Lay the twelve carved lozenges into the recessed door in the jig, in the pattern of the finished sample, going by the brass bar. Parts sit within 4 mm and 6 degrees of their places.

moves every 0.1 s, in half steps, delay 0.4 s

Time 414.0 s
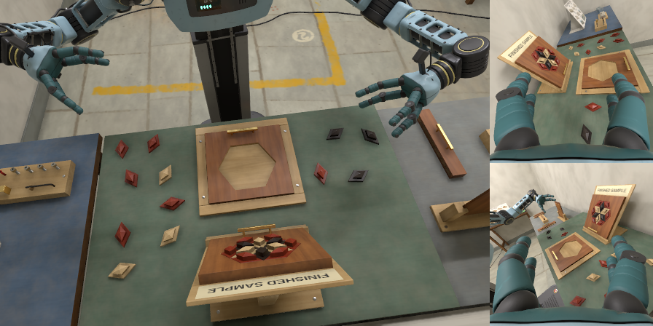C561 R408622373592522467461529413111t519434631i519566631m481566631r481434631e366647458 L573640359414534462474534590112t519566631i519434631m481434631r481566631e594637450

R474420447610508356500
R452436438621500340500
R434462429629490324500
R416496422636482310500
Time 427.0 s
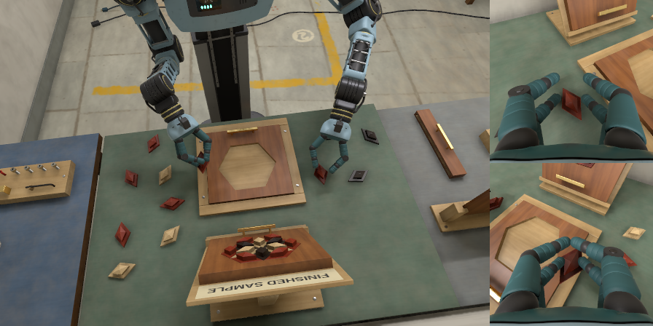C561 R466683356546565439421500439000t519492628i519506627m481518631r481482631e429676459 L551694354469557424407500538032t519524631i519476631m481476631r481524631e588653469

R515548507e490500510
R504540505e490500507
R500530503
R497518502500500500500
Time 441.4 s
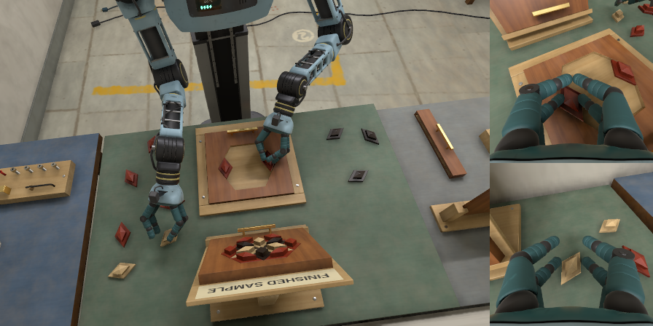C561 R440694307487557419401500515032t519476631i519524631m481524631r481476631e436672426 L511695362467560427408499540000t519509628i519494627m481482631r481518631e570668467

R500522503t500506500i500495500m500495500r500505500 L501506502
R500514503 L504504502
R498508501t500506500i500495500m500495500r500505500 L502504503
Rt500505500i500495500m500495500r500505500 L502504503
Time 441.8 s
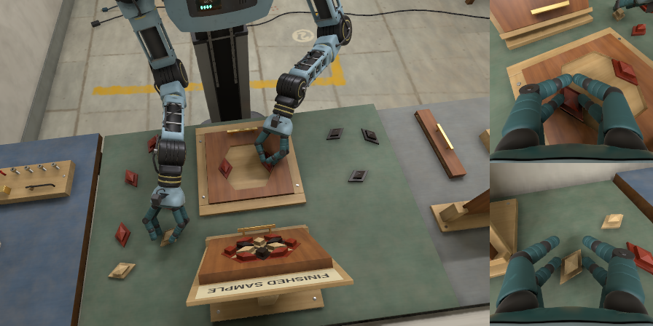C561 R440699307487557419401500516032t519476631i519524631m481524631r481476631e436673427 L510696362468560427408500540000t519509628i519494627m481482631r481518631e569668466

Rt500504500i500495500m500495500r500505500 L501504502
Rt500501499i500499499m500498499r500502499
Rt500503498i500495498m500494498r500507497
Rt500506497i500491496m500489496r500512495 L500498503t500503501i500496501m500509497r500491497
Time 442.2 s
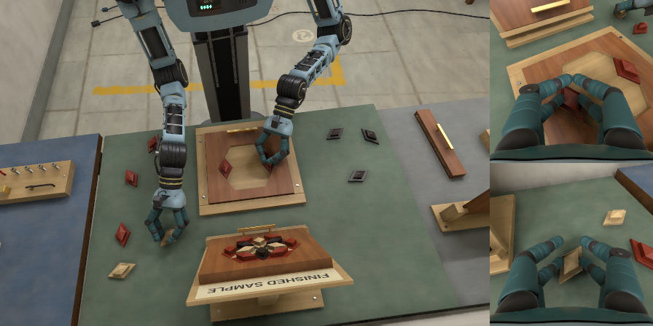C561 R440701307487557419401500516021t519482631i519519631m481520631r481481631e436673427 L511697362468560427408500540000t519509628i519494627m481482631r481518631e569668467

Rt500507497i500490496m500488495r500513495 Lt500509502i500489503m500501499r500499499
R500494503 L498496501t500512502i500485503m500496500r500504500
R500486503t500499500i500500501m500492497r500509497 Lt500510502i500487503m500495500r500505500
R500474503t500500501i500499500m500489496r500512496 Lm500495501r500505500
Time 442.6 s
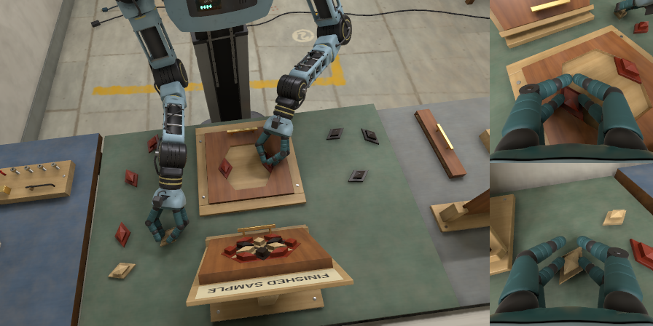C561 R440701307487557419401500516012t519486630i519514630m481518631r481482631e436673427 L511697362468560427408500540000t519509628i519494627m481482631r481518631e569668467

R500466503m500488496r500513496 Lm500498500r500502500
R500460503t500501500i500498499 Lt500501500
R498462501r500513495
R498472501
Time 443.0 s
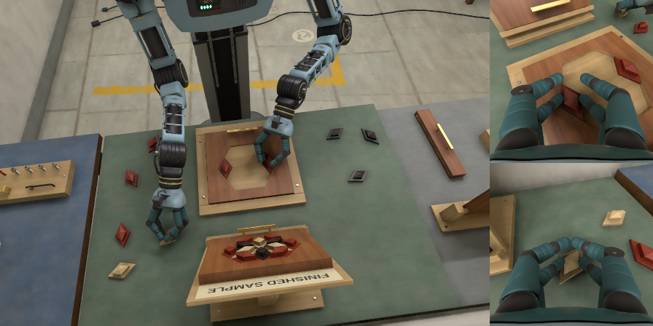C561 R440700307487557419401500515001t519490628i519508628m481518631r481482631e436673427 L511697362468560427408500540025t519521631i519480631m481479631r481521631e569668467

hold
hold
hold
hold
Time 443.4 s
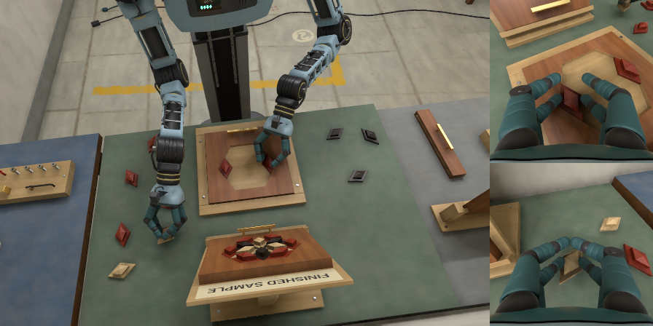C561 R440695307487557419401500515000t519491628i519506627m481518631r481482631e436672427 L511697362468560427408500540029t519523631i519478631m481477631r481523631e569668467

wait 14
R504482505499498498500e493502498 L500482503
R509464509499494498500 L502462503t500502500i500498500m500498500r500501500
R520450517500482500500 L514434509
R533448528500472500500 L533418518t500501500m500499500
R545454539500460500500 L566428536500502500500
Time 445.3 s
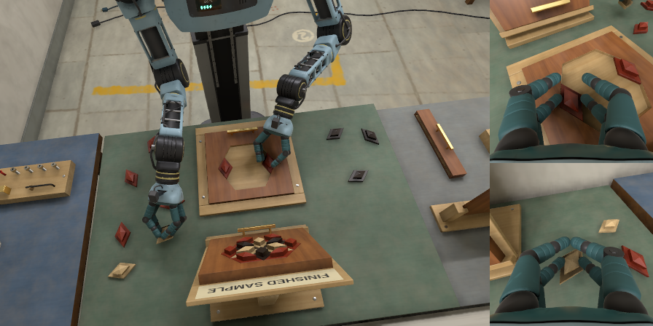C561 R440693307487557419401500515000t519491628i519506627m481518631r481482631e437672427 L511697362468560427408500540029t519523631i519478631m481477631r481523631e569668467

R553466546500454500500 L595446552
R560476548500450500500 L618470563e604408575
R561486550500448500500 L627486569500502500500
R562494551500446500500 L632494569
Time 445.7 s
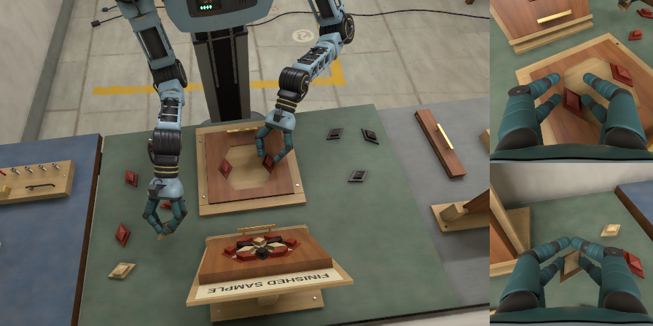C561 R443687309493557418400500508000t519491628i519506627m481518631r481483631e435673427 L513689363468560427408500540032t519524631i519476631m481476631r481524631e572667467

R558498549500448500500 L629496569
R549500543502454499500 L610496559500502500500
R538500535502464499500e458502501 L586498546
R531500529502470499500 L571498537e545348497
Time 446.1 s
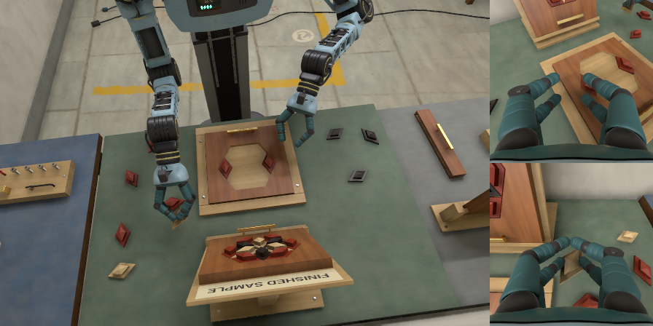C561 R452683316514557419401500483000t519491628i519506627m481518631r481483631e429675431 L530683371467560427409500541032t519524631i519476631m481476631r481524631e587655477

R528500524502474499500 L556498529499502498500e537342463
R533500528500470500500e483498497 L556506533500504500500e523356464
R540500535500462500500e471498494 L565518542
R548500542499456498500e466498490 L574534547503504500500
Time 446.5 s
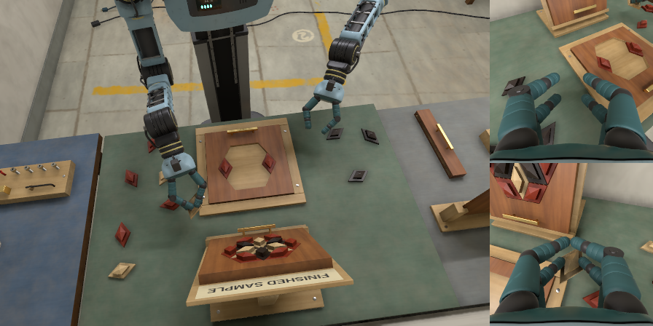C561 R461682323533557425409500460000t519491628i519506627m481518631r481483631e422676433 L549682381467560427409500541032t519524631i519476631m481476631r481524631e600630487

R554498547499452498500 L569548544
R556498550502450499500 L544554533
R558500549502448499500 L519550519
R559500546502446499500 L504538509
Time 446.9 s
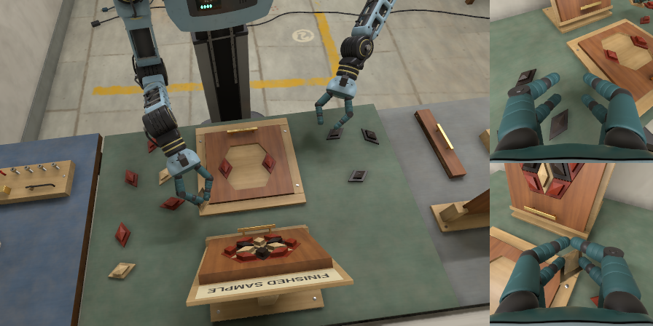C561 R467683327544558432416500445000t519491628i519506627m481518631r481483631e418675433 L558683384466559427410501543032t519524631i519476631m481476631r481524631e605609483

R557500548500446500500
R558498549500446500500
R559498551500448500500
R559498551502448499500
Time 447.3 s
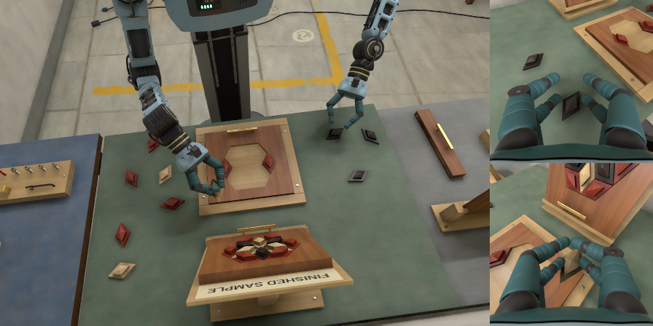C561 R476682335561558445433500426000t519491628i519506627m481518631r481483631e413675431 L567691390465560428410500543032t519524631i519476631m481476631r481524631e604609486

R558500549502448499500
R557502548502448499500
R554506547500450500500
R552508544500452500500
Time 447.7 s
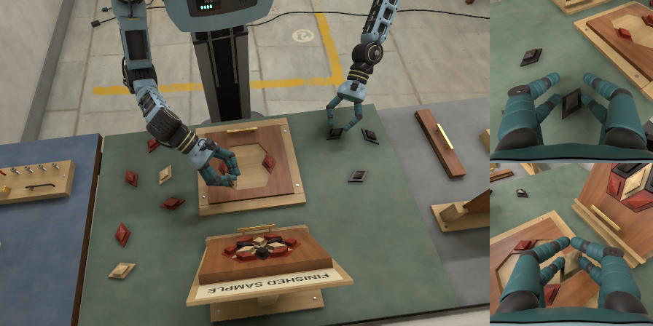C561 R486682342574558465457499410000t519491628i519506627m481518631r481483631e411673426 L567693390465560428410500543032t519524631i519476631m481476631r481524631e604611485

R547512540500456500500
R540520535502462499500
R534532530502470499500
R524542522500478500500
